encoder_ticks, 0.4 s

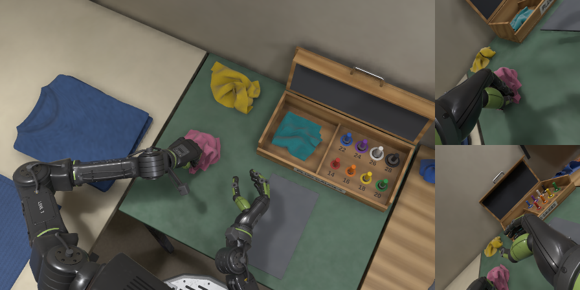R joints 3 13 -46 121 -46 -52 135, 459 4 1000, 69 70 -18, 72 -70 1, 31, tips 15 24 124, 21 70 125, 4 70 126, -13 70 121, -28 73 109. L joints 43 52 -68 112 32 -56 46, 469 181 856, 3 0 -100, -95 33 -3, 0, tips 13 -40 125, 22 -49 125, 4 -49 125, -13 -47 122, -28 -49 109. Torso joints 473. Base. Camera 84 -174 2371, 29 19 -94, 45 -89 -4
2085,2195,1525,3428,1523,1451,3588,31,15,24,124,21,70,125,4,70,126,-13,70,121,-28,73,109,2543,2641,1279,3321,2411,1411,2569,0,13,-40,125,22,-49,125,4,-49,125,-13,-47,122,-28,-49,109,473,0,0,2048

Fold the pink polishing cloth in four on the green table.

2085,2195,1525,3429,1522,1451,3588,31,15,23,125,21,70,126,4,70,126,-13,70,122,-28,74,109,2553,2648,1289,3344,2420,1387,2574,0,20,-79,104,18,-27,115,5,-40,120,-13,-47,122,-28,-50,109,472,0,0,2048
